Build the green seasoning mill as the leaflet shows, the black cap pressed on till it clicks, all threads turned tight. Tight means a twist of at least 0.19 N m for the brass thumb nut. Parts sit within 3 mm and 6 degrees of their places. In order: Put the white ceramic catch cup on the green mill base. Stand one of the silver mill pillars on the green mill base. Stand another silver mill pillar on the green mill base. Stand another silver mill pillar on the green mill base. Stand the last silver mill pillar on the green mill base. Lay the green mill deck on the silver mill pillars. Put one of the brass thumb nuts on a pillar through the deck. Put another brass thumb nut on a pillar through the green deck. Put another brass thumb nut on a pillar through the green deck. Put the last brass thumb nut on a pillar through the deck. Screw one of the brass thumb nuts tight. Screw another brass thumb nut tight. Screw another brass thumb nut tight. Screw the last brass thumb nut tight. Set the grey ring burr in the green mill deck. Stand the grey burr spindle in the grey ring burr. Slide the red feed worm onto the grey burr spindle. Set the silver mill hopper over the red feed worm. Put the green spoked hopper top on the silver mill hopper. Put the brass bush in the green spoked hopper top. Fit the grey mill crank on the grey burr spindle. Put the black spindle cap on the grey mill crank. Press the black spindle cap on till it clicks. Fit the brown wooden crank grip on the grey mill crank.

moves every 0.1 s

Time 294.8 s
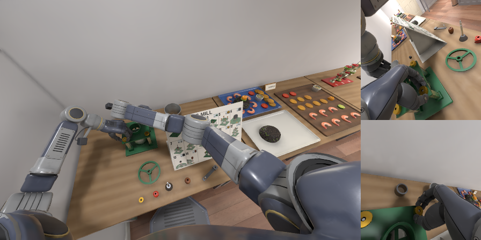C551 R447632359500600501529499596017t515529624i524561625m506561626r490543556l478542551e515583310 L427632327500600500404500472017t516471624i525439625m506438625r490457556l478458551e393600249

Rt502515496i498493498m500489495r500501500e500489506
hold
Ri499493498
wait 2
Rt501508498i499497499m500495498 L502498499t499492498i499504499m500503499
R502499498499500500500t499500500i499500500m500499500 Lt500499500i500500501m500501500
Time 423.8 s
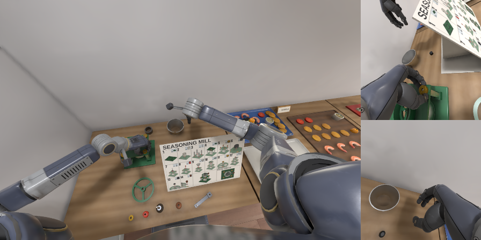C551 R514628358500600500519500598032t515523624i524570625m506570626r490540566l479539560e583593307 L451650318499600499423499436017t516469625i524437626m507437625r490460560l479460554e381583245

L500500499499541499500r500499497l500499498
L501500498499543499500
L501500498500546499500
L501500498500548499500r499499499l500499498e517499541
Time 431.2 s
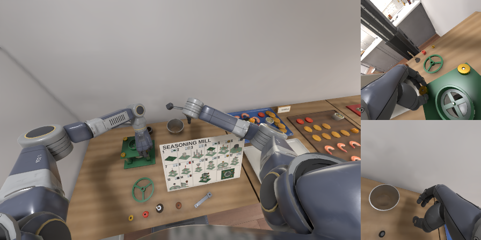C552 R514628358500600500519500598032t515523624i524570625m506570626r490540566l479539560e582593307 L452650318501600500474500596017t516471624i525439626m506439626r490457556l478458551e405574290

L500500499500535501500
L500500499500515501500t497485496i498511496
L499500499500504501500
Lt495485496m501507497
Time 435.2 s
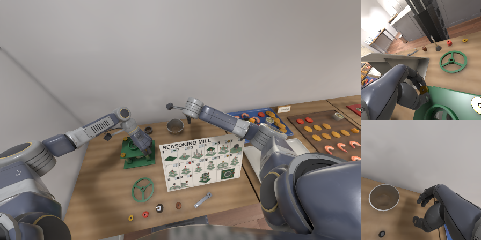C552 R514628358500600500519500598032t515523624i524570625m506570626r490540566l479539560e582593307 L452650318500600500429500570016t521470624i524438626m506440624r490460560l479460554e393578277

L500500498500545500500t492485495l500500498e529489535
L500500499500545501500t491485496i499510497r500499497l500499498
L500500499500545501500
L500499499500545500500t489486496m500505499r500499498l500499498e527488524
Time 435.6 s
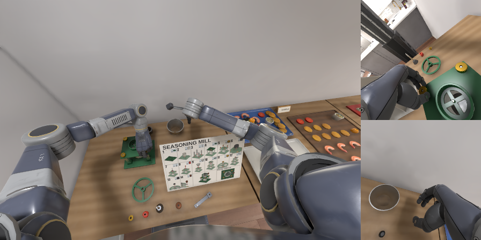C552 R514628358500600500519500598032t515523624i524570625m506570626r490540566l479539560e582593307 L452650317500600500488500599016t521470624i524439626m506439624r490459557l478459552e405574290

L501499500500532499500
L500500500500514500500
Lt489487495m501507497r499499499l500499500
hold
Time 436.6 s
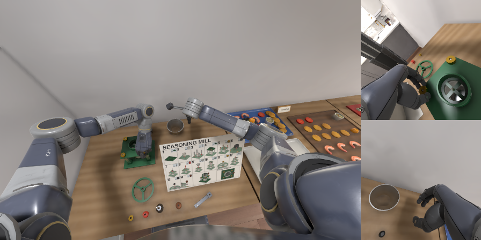C552 R514628358500600500519500598032t515523624i524570625m506570626r490540566l479539560e582593307 L451650318499600499509501600019t522471625i524437626m505437625r490458556l478459551e409571294

Lt497506500i499493500m500494500r500500503l501500501
L500500499500493500500t496504500i499493500r500501504l501501503
L500500499500486500500t495502500i499496500m501497500r500501507l501503504
L500500499500478500500t496500500i500499500l501502506
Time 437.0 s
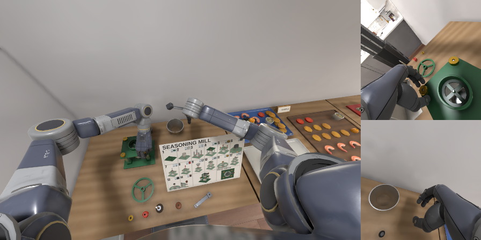C552 R514628358500600500519500598032t515523624i524570625m506570626r490540566l479539560e582593307 L451650318499600500499500600031t518476625i523430626m506431625r491459560l478460554e408572293

L500499499500471499500r500501503e484506486
L500499498501468500500r499500502l500500502
L500499498501468500500t499500500r499500502l500500502
L500500499500477500500r500500502e487504487
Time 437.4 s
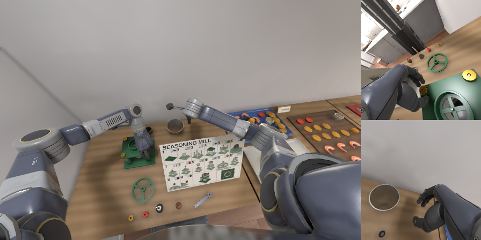C552 R514628358500600500519500598032t515523624i524570625m506570626r490540566l479539560e582593307 L452650318499600500454500589031t516476625i524430626m506431625r490460564l479461558e400576285

Lr500500502
hold
L501499499500500499500
hold
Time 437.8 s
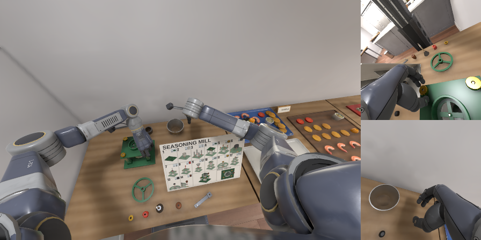C552 R514628358500600500519500598032t515523624i524570625m506570626r490540566l479539560e582593307 L452650318500600500447500585031t515476625i524430626m506431625r490460566l479461559e399576284

Lt500498500i500502500m500502500
Lt500494500i500506500m500505500
hold
Lt500495500i500506500m500505500
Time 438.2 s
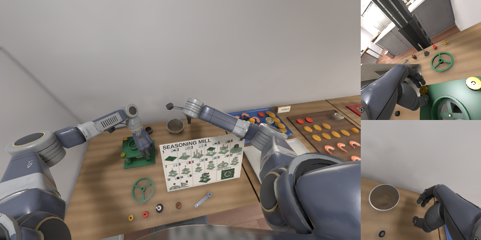C552 R514628358500600500519500598032t515523624i524570625m506570626r490540566l479539560e583593307 L452650318500600500447501585023t515472625i524435626m506434625r490460566l479461559e399576284

Lt500500499i500506500m500505500
Li500501500m500505500
Lt500496499i500503499m500501499
Lt502481495i498509497m500506497r500500498l500499499
Lt503470490i498514495m499511494r500500497l501500497
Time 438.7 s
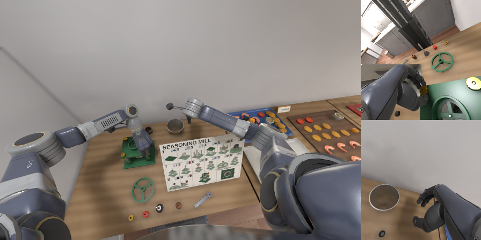C551 R514628358500600500519500598032t515523624i524570625m506570626r490540566l479539560e582593307 L452650318500600500447501585019t515471624i524438626m506438625r490460566l479461559e399576284

hold
Li498515495m499512495r500500497l501499497
Lt504472489i497515494r500500497l501499497
Li497516494m500512494
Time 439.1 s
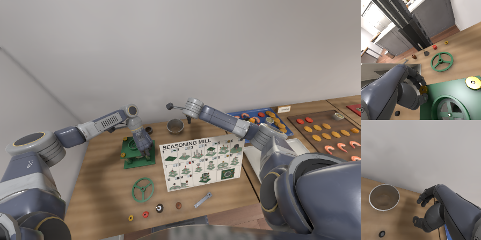C552 R514628358500600500519500598032t515523624i524570625m506570626r490540566l479539560e582593307 L452650318500600500447501585016t515469624i525438626m506439625r490460562l479460555e399576284

L500500497501506500500t504471488m500512494r500500497l500500498
L500500497501514500500t504470487m500513494l500500498
L500500497500522501500t504467486i496517494m500514494r500499497
L499500498500527501500t503464483i496519492m499515493l500499498e518493517
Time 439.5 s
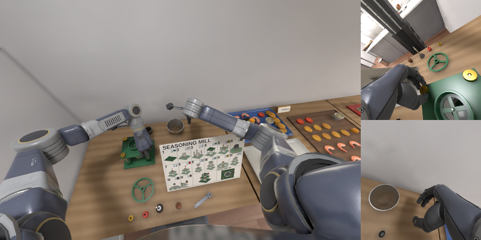C552 R514628358500600500519500598032t515523624i524570625m506570626r490540566l479539560e582593307 L452650317501600501459500591016t517470624i525438625m506440624r490460559l479460553e402575287

L498500498500530500500i496520492m499514493
L498500497500530500500t498464483r500499499
L498500497500521501500i496521491l500499499
L498499498500510501500t494465483m502510494r499499499
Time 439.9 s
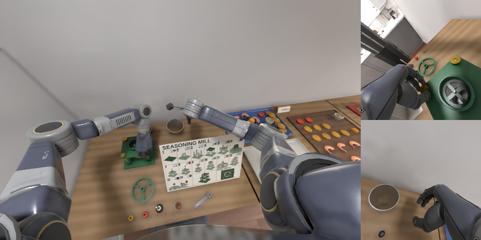C552 R514628358500600500519500598032t515523624i524570625m506570626r490540566l479539560e582593306 L452650317501600501501499600013t524468624i524437626m504443624r490459557l479459551e407573292

Lt492465484i496522491r499499499
hold
Lt494468486i496520492m500509495
Lt495485495i498509497m500504498
Lt500501500i500499500m500499500
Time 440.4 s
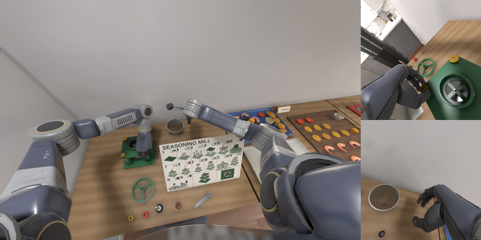C552 R514628358500600500519500598032t515523624i524570625m506570626r490540566l479539560e582593306 L452650317501600501504499600014t525468624i524436626m505443624r490458556l478458551e408573293

Lt500502500i501498500m500498500
Lt499503500i500497500m500496500
L497498498t499503500i500496500m500496500
L498496499t496507500i500495500m501490501r500500502l500501501
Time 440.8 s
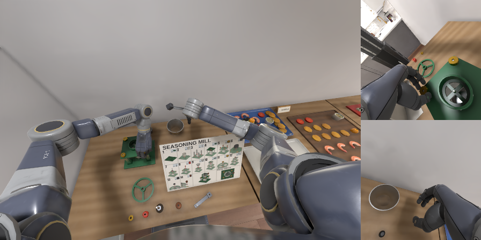C552 R514628358500600500519500598032t515523624i524570625m506570626r490540566l479539560e582593307 L452650317500600500504500600021t525472624i524433626m505439624r490458556l478458551e408573293

L499490499t493506501i500496500m501489501r500502506l501502505e499493502
L500484499t493504501i499498500m501493501l500501504e498488503
L500484499t494501500r500501503l500501503e498491502
L501486499r500500502l500500502
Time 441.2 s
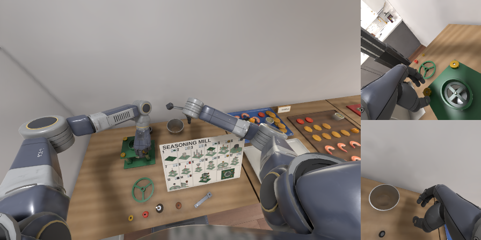C552 R514628358500600500519500598032t515523624i524570625m506570626r490540566l479539560e582593307 L451643317500600500504500600033t517477625i524429626m506429625r490460562l478460555e406569293

L501492499t498499500r500500502
L500497499
Lt499500500r500500502l501500502
L500499499r500500502
Lr500500502
Ll500500502
Lr500500501
L500499499
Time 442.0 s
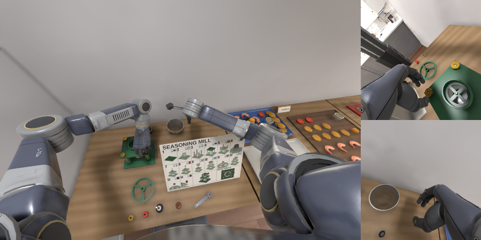C552 R514628358500600500519500598032t515523624i524570625m506570626r490540566l479539560e582593307 L451642317500600500504500600032t515477624i524429626m506430625r490460566l478460559e406568293

hold
hold
L500499501500496500500t500501500i500499500m500499500
L499499504500492500500t500510500i500491500m500490500
L498499508500486500500t500518500i500482500m500482500
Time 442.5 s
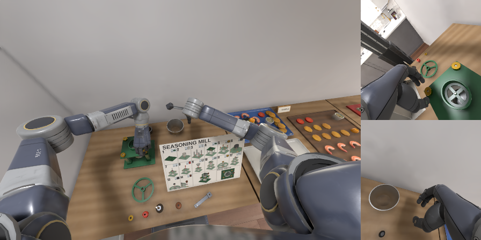C552 R514628358500600500519500598032t515523624i524570625m506570626r490540566l479539560e582593307 L451641319500600500498500600037t515479624i524427626m506427625r490460566l478460560e406568293

L498500511500480500500t500517500i500483500m500483500
L497500514500474500500e496503496
L497500516500471500500t500505500e495503495
L497499517500470500500e494504494
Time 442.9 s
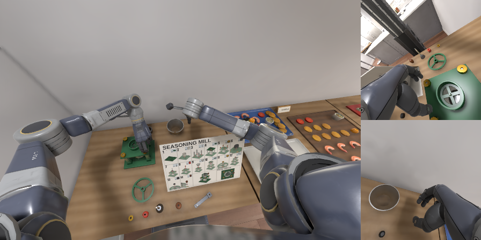C552 R514628358500600500519500598032t515523624i524570625m506570626r490540566l479539560e582593307 L450642326500600500457500590070t515496625i524410626m506411625r490460566l478460560e404570291

L497500516501470500500e493505494
L496499516501471500500
L497499516501471500500
L497500516500471500500
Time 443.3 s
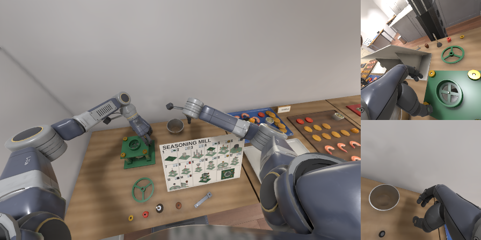C552 R514628358500600500519500598032t515523624i524570625m506570626r490540566l479539560e582593307 L448642334499600500422500562071t515497625i524410626m506410625r490460566l478460560e400572287

L497500516500471500500e492503492
L497499517501471500500e491501491
L497499517501471500500e491503490
L497499517501470500500e491504489
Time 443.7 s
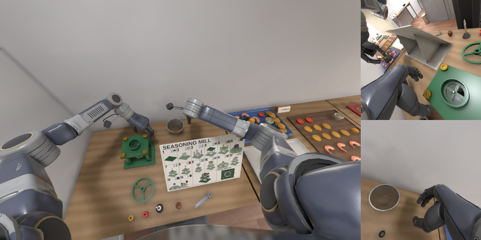C552 R514628358500600500519500598032t515523624i524570625m506570626r490540566l479539560e582593307 L447642342499600500402500522071t515497625i524410626m506410625r490460566l478460560e396574282

L498499517500470500500e492503489
L497499517500470500500e492502489
L497500517501470500500e492501491
L498501516501470500500e493500492
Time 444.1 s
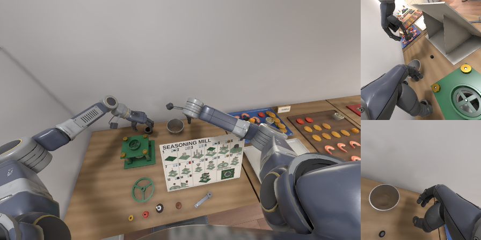C552 R514628358500600500519500598032t515523624i524570625m506570626r490540566l479539560e583593307 L445642350499600500403499476071t515497625i524410626m506410625r490460566l478460560e392574278

L498501516500470500500e494498493
L498504514500470500500e495497495
L498507513501470500500e496495497
L498511512501469500500e498492501
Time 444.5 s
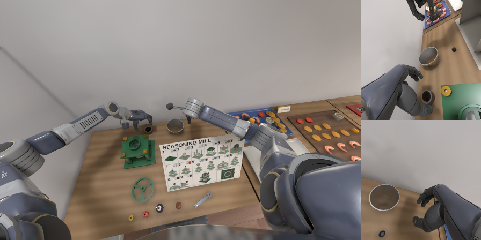C552 R514628358500600500519500598032t515523624i524570625m506570626r490540566l479539560e583593307 L444645357500600500423500436071t515497625i524410626m506410625r490460566l478460560e390573275

L498513510500469500500e501488507
L499514509500470500500e504486511
L499514509500471500500e507497510
L500515509500470500500e508518502
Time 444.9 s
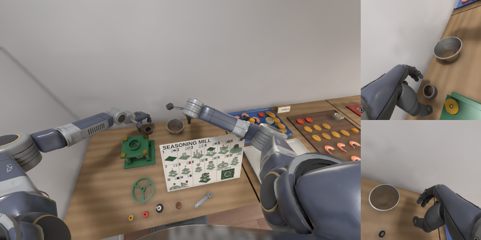C552 R514628358500600500519500598032t515523624i524570625m506570626r490540566l479539560e582593307 L443651361500600499454499411071t515497625i524410626m506410625r490460566l478460560e391569278

L500515510501469500500e512529502
L498514510501468500500
L497514510501469500500
L497515510500469501500
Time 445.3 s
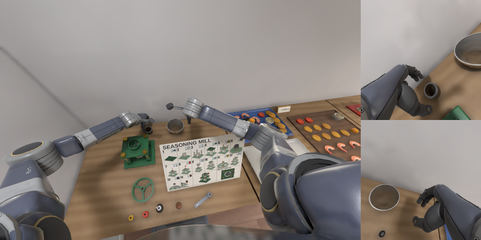C552 R514628358500600500519500598032t515523624i524570625m506570626r490540566l479539560e583593307 L442658366500600500504500400071t515497625i524410626m506410625r490460566l478460560e396581279

L498516510500469501500e526519513
L499514508500471500500e526514514
L499512507500476500500e525511513
L499508505500483501500e519506510
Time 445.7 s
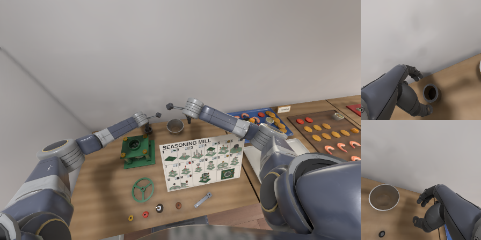C552 R514628358500600500519500598032t515523624i524570625m506570626r490540566l479539560e582593307 L442664370500600499542499409071t515497625i524410626m506410625r490460566l478460560e407588284

L499505502501489501500
L499501500501494500500
hold
hold
hold
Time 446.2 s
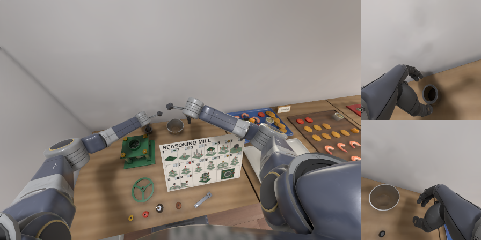C552 R514628358500600500519500598032t515523624i524570625m506570626r490540566l479539560e582593307 L441665371500600500549500413071t515497625i524410626m506410625r490460566l478460560e410589286

L500503499
L500507499
L501512498
L501516498
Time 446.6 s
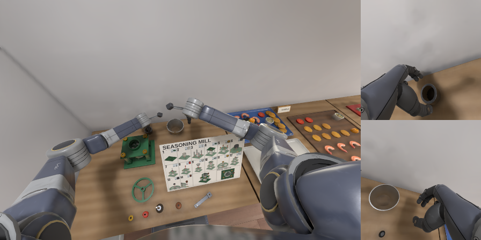C552 R514628358500600500519500598032t515523624i524570625m506570626r490540566l479539560e582593307 L441668370500600500549500413071t515497625i524410626m506410625r490460566l478460560e411590286

L500516498
L500514498
L500510498
L500505499
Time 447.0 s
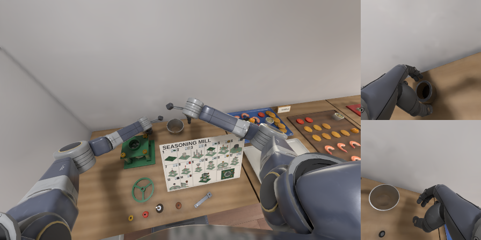C552 R514628358500600500519500598032t515523624i524570625m506570626r490540566l479539560e582593307 L442674370500600500549500413071t515497625i524410626m506410625r490460566l478460560e413593285

hold
hold
hold
Lt500496500i500503500m500505500
hold
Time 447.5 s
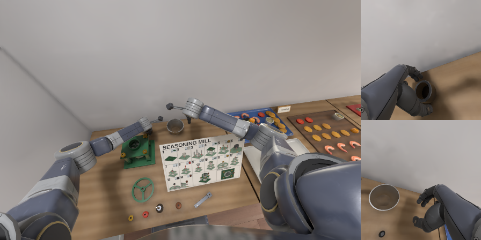C552 R514628358500600500519500598032t515523624i524570625m506570626r490540566l479539560e582593307 L442675370500600500549500413068t515495625i524412626m506413625r490460566l478460560e414593285

Lt500496500m500505500
Lt500496500i500503500m500505500
Lt500496500m500505500
Lt500496500i500503500m500505500
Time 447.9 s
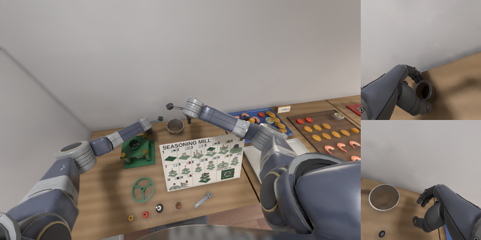C552 R514628358500600500519500598032t515523624i524570625m506570626r490540566l479539560e582593307 L442675370500600500549500413058t515490625i524415626m506419625r490460566l478460560e414593285

Lt500496500i500503500m501505500
Lt500496500i500503500m501505500
Lt500496500i500504500m501500500
Lt500501500i500504500
Li500505500m500499500
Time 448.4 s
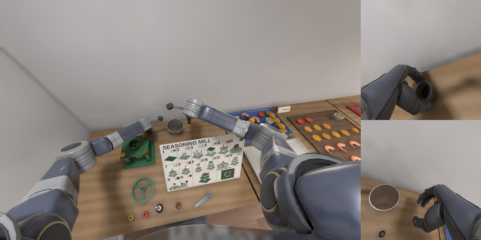C552 R514628358500600500519500598032t515523624i524570625m506570626r490540566l479539560e582593307 L442675370500600500549500413053t515488625i524419626m507421626r490460566l478460560e414593285

Li500506500
Lt500499500i500501500m499501500
Lt500491499i500503499m499504499r500500499l501500499
Lt501484498i499505499m500507498r500500497l501500497
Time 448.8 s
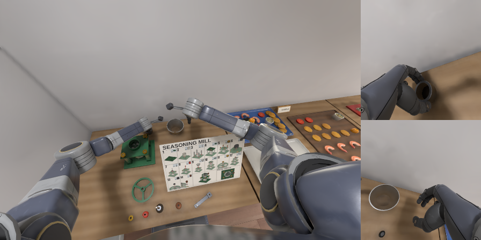C552 R514628358500600500519500598032t515523624i524570625m506570626r490540566l479539560e582593307 L442675370500600500549500413051t515488624i524422626m506422625r490460566l479460559e414593285

Lt501481498i499508499m500508498
L500497499t501483498i499509499m500508498r500500497
L500493499t501482497i499511498m500510498r500500497l500500498
L499486498500501500500l500500498e494492502
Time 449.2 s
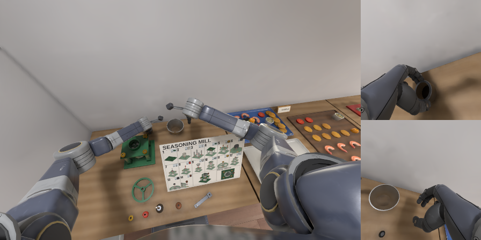C552 R514628358500600500519500598032t515523624i524570625m506570626r490540566l479539560e582593306 L442674370500600500548500412049t515486624i524423625m506422625r490460562l479460556e413593285

L499477496500503500500r500500497l500500498e487489500
L499468492500505500500i499509499m500509498r500499497l501499498e481487496
L499462488500507500500e477485493
L497457486500509500500r500499497l500499498e475483491
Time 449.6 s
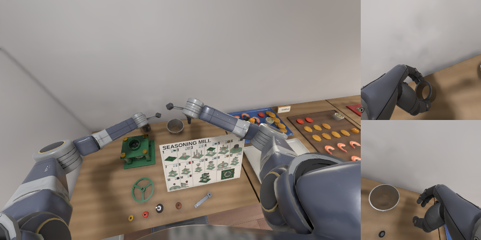C552 R514628358500600500519500598032t515523624i524570625m506570626r490540566l479539560e582593306 L441659367500600500541500409049t515487624i524423625m506423625r490459559l479459553e405587283

L497456484500510500500e474481489
L497456483500511500500e475480488
L498458482499512500500r500499499l500499498e477479488
L497462479499512500500e478480485
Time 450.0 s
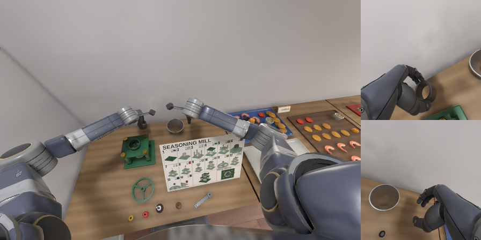C552 R514628358500600500519500598032t515523624i524570625m506570626r490540566l479539560e583593307 L440641359500600500524500403049t515487624i524423625m506423625r490459557l478458551e394579277

L496470474500511500500e478483480
L495479467500511500500r500499499e478488474
L494489460499512500500e477492467
L493495456499512499500e479494463
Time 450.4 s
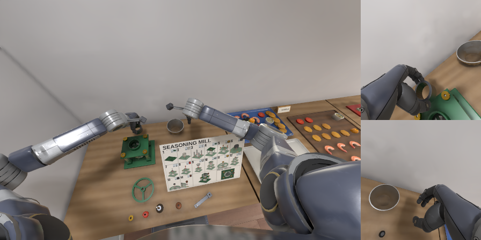C552 R514628358500600500519500598032t515523624i524570625m506570626r490540566l479539560e583593307 L438634344500600500507500400049t515487624i524423625m506423625r490458556l478458551e384573265

L493499456500511499500e481493461
L494502461500510500500
L495505469500508500500
L497507480499505500500
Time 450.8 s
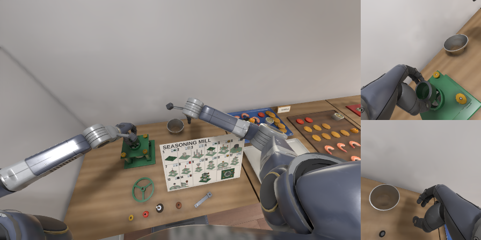C551 R514628358500600500519500598032t515523624i524570625m506570626r490540566l479539560e583593307 L435636329500600500493500400049t515487624i524423625m506423625r490458556l478458551e378572249

L499507490499503500500
L500504496
hold
L501499499
hold
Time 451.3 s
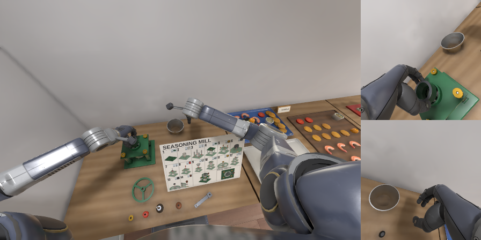C552 R514628358500600500519500598032t515523624i524570625m506570626r490540566l479539560e583593307 L435637327500600500492500400049t515487624i524423625m506423625r490458556l478458551e377572246

hold
hold
L502499500501500501500
L502500500
L502502499
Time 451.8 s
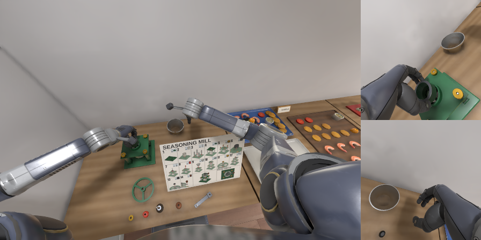C551 R514628358500600500519500598032t515523624i524570625m506570626r490540566l479539560e583593307 L435638328499600500492500400049t515487624i524423625m506423625r490458556l478458551e377573246

L501505499
L500507499
L500506499
L501503498
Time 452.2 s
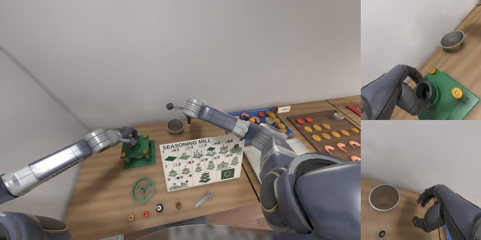C551 R514628358500600500519500598032t515523624i524570625m506570626r490540566l479539560e583593307 L435641328499600500492500400049t515487624i524423625m506423625r490458556l478458551e378575246

hold
L501499499
hold
hold
L500501499
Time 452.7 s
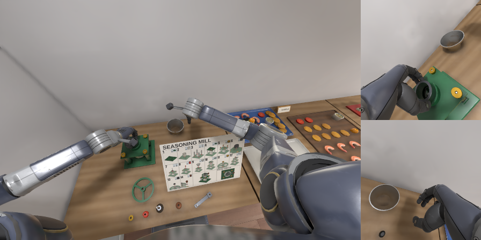C551 R514628358500600500519500598032t515523624i524570625m506570626r490540566l479539560e583593307 L435641328499600500492500400049t515487624i524423625m506423625r490458556l478458551e378575246

L500504499
L501506499
L501507499
L501505499
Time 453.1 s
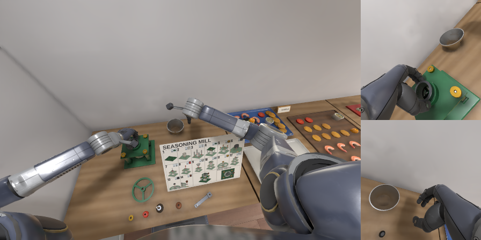C551 R514628358500600500519500598032t515523624i524570625m506570626r490540566l479539560e583593307 L435645328499600500492500400049t515487624i524423625m506423625r490458556l478458551e379577246

L501503499
hold
L500501498500499500500
Le500498502
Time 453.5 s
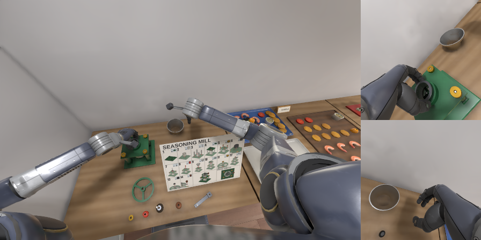C551 R514628358500600500519500598032t515523624i524570625m506570626r490540566l479539560e582593307 L435645328499600501492501400049t515487624i524423625m506423625r490458556l478458551e379578246

hold
hold
Lt500486498i500507499m500506499
L500501499t500495500i500502500m500502500
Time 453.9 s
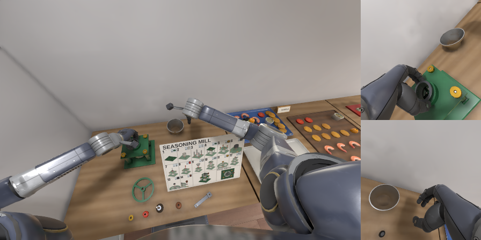C551 R514628358500600500519500598032t515523624i524570625m506570626r490540566l479539560e582593307 L435645328499600501492501400049t515487624i524423625m506423625r490458556l478458551e379578246

Lt500501500i500499500m500499500
Lt500502500i499498500m500498500
L501500499t500503500i500496500m500496500
L501498499t500503500i500495500m500495501
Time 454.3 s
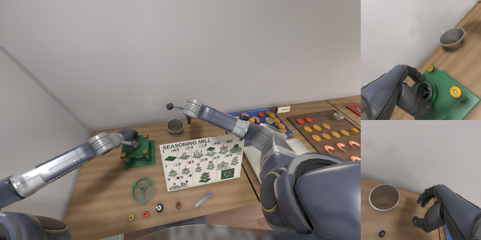C551 R514628358500600500519500598032t515523624i524570625m506570626r490540566l479539560e582593307 L435645328499600501493501400055t515490624i524420626m506421624r490458556l478458551e379578246

L501494499t500506500i500492500m500489501r500500503l500502504
L501491499t500503500m500492501r500501504l500501503
L501489499m500495500r500502508l501502506
L501488499l500501502
